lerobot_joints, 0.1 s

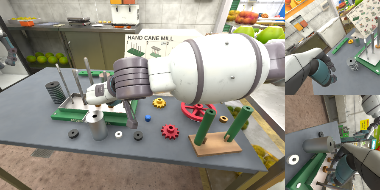R joints 137 24 -96 124 45 -52 10, 647 191 87, 70 6 -71, -8 100 0, 23, tips 22 28 153, 22 88 155, 9 54 93. L joints -31 92 93 97 96 -76 -5, 672 602 214, 0 1 -100, -97 26 0, 12, tips 21 -41 153, 30 -74 154, 6 -74 154. Torso joints 236. Base. Head 7 36. Camera 279 11 397, 80 11 -59, 13 -99 0
{"right_j1.pos": 137.4, "right_j2.pos": 24.1, "right_j3.pos": -96.3, "right_j4.pos": 124.5, "right_j5.pos": 44.9, "right_j6.pos": -51.9, "right_j7.pos": 10.4, "right_grip.pos": 19, "right_thumb_x.pos": 21.5, "right_thumb_y.pos": 27.8, "right_thumb_z.pos": 153.1, "right_index_x.pos": 22.2, "right_index_y.pos": 87.7, "right_index_z.pos": 154.5, "right_middle_x.pos": 8.9, "right_middle_y.pos": 54.2, "right_middle_z.pos": 92.9, "left_j1.pos": -31.3, "left_j2.pos": 92.1, "left_j3.pos": 92.9, "left_j4.pos": 97.3, "left_j5.pos": 96.5, "left_j6.pos": -75.9, "left_j7.pos": -4.6, "left_grip.pos": 10, "left_thumb_x.pos": 21.2, "left_thumb_y.pos": -41.5, "left_thumb_z.pos": 153.5, "left_index_x.pos": 29.8, "left_index_y.pos": -73.6, "left_index_z.pos": 154.1, "left_middle_x.pos": 5.8, "left_middle_y.pos": -74.3, "left_middle_z.pos": 154.0, "t1.pos": 235.6, "forward.pos": 0.0, "left.pos": 0.0, "turn_left.pos": 0.0, "pan.pos": 7.5, "tilt.pos": 36.0}

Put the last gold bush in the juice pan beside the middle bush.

{"right_j1.pos": 140.4, "right_j2.pos": 25.6, "right_j3.pos": -93.6, "right_j4.pos": 128.4, "right_j5.pos": 47.2, "right_j6.pos": -60.8, "right_j7.pos": 17.8, "right_grip.pos": 19, "right_thumb_x.pos": 21.7, "right_thumb_y.pos": 27.6, "right_thumb_z.pos": 153.1, "right_index_x.pos": 21.8, "right_index_y.pos": 88.0, "right_index_z.pos": 154.5, "right_middle_x.pos": 8.8, "right_middle_y.pos": 54.2, "right_middle_z.pos": 93.1, "left_j1.pos": -31.4, "left_j2.pos": 92.2, "left_j3.pos": 92.8, "left_j4.pos": 97.4, "left_j5.pos": 96.4, "left_j6.pos": -75.8, "left_j7.pos": -4.6, "left_grip.pos": 10, "left_thumb_x.pos": 21.4, "left_thumb_y.pos": -41.5, "left_thumb_z.pos": 153.5, "left_index_x.pos": 29.8, "left_index_y.pos": -74.1, "left_index_z.pos": 154.3, "left_middle_x.pos": 5.7, "left_middle_y.pos": -74.8, "left_middle_z.pos": 154.3, "t1.pos": 236.5, "forward.pos": 0.0, "left.pos": 0.1, "turn_left.pos": 0.0, "pan.pos": 7.7, "tilt.pos": 36.0}
